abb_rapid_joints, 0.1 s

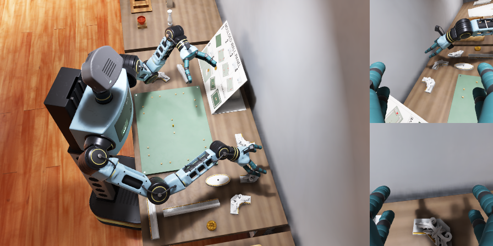R joints 56 10 -56 71 12 -54 133, 712 -14 147, 83 18 -54, 21 -98 1, 103, tips 19 -60 131, 19 60 131, -19 60 131, -19 -60 131. L joints 3 30 46 138 -86 90 -124, 400 283 349, 69 -66 -30, -72 -65 -24, 112, tips 19 66 131, 19 -66 131, -19 -66 131, -19 66 131. Torso joints 684. Base. Camera 488 -693 1486, -9 52 -85, 98 18 1
T_ROB_R: MoveAbsJ [55.6,9.8,-55.9,70.9,12.1,-53.8,133.3], vmax, fine, tool0;
T_ROB_R: g_MoveTo 103.3;
T_ROB_R: Set_thumb [18.6,-59.7,130.9];
T_ROB_R: Set_index [18.6,59.8,131.1];
T_ROB_R: Set_middle [-18.6,59.6,131.2];
T_ROB_R: Set_ring [-18.6,-59.8,131.0];
T_ROB_L: MoveAbsJ [3.1,30.3,45.8,137.7,-85.6,90.3,-123.6], vmax, fine, tool0;
T_ROB_L: g_MoveTo 111.7;
T_ROB_L: Set_thumb [18.6,66.1,131.0];
T_ROB_L: Set_index [18.6,-66.2,131.0];
T_ROB_L: Set_middle [-18.6,-66.2,131.0];
T_ROB_L: Set_ring [-18.6,66.2,131.0];
Set_torso [683.8];
Set_base [0.0,0.0,0.0];

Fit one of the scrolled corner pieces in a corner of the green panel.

T_ROB_R: MoveAbsJ [54.6,9.6,-56.2,70.1,11.1,-52.5,133.8], vmax, fine, tool0;
T_ROB_R: g_MoveTo 102.8;
T_ROB_R: Set_thumb [18.6,-59.1,130.9];
T_ROB_R: Set_index [18.6,60.0,130.7];
T_ROB_R: Set_middle [-18.6,60.1,130.7];
T_ROB_R: Set_ring [-18.6,-59.8,130.7];
Set_base [-0.1,0.0,0.0];
